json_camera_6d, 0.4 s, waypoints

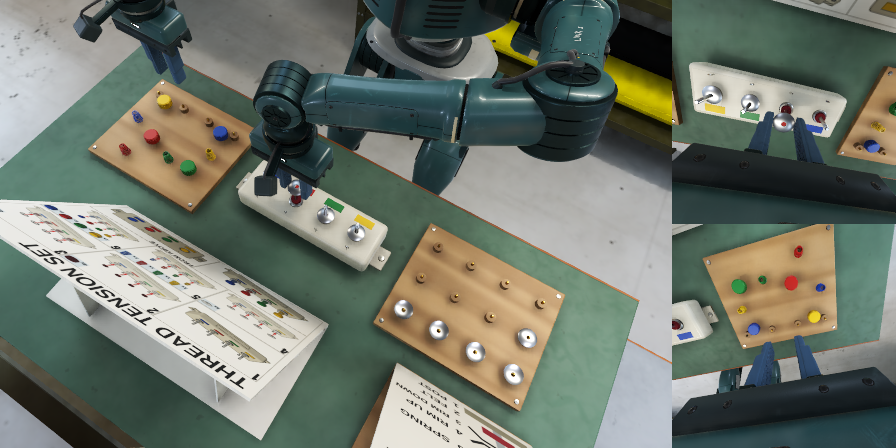R -280 -259 736, -3 43 90, -85 -48 20, 30. L -64 -62 703, -2 43 90, -85 -48 21, 29. Base. Camera 706, 3 -44 -90
{"right": {"position": [-0.280, -0.259, 0.736], "rotation": [-0.522, 0.762, -0.384, -0.853, -0.481, 0.204], "gripper": 0.030}, "left": {"position": [-0.064, -0.062, 0.703], "rotation": [-0.524, 0.765, -0.375, -0.852, -0.480, 0.211], "gripper": 0.029}, "base": [0.000, 0.000, 0.000]}

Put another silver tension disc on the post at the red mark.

{"right": {"position": [-0.279, -0.259, 0.736], "rotation": [-0.522, 0.762, -0.384, -0.853, -0.481, 0.204], "gripper": 0.030}, "left": {"position": [-0.068, -0.062, 0.707], "rotation": [-0.525, 0.764, -0.377, -0.851, -0.482, 0.207], "gripper": 0.020}, "base": [0.000, 0.000, 0.000]}
